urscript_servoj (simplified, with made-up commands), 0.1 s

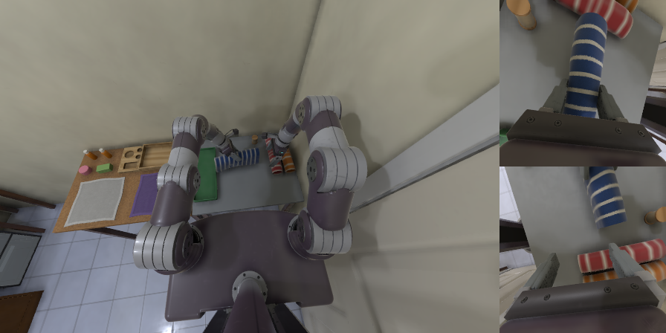R joints 5 39 40 73 33 35 57, 481 -154 164, -1 31 -95, 100 0 -1, 94. L joints -6 87 -14 75 46 44 73, 541 20 102, -7 -50 -86, -97 -18 19, 54. Torso joints 836. Base. Camera 11 -6 914, 49 -4 -87, -8 -100 0
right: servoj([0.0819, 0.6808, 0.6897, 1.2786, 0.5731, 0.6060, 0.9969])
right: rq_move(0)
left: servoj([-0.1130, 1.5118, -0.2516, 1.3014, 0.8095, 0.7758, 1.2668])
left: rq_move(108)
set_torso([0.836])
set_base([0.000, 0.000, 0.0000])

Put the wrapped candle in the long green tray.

right: servoj([0.0817, 0.6800, 0.6904, 1.2794, 0.5734, 0.6047, 0.9967])
left: servoj([-0.0449, 1.4238, -0.2304, 1.4167, 0.8640, 0.7570, 1.3001])
left: rq_move(135)
set_base([0.000, 0.000, -0.0001])
